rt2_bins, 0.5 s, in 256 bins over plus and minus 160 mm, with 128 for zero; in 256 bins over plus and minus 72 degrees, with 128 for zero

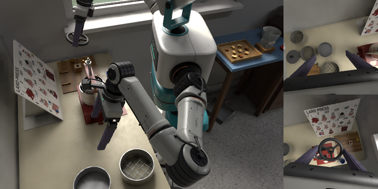R 476 -167 378, 29 5 -95, -6 -100 -7, 106. L 369 308 312, 34 7 -94, 21 -98 0, 128. Base. Camera 284 798 997, -8 -69 -72, -100 8 4

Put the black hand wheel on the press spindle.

0 94 192 116 123 157 135 75 128 128 128 128 128 128 0 128 128 128
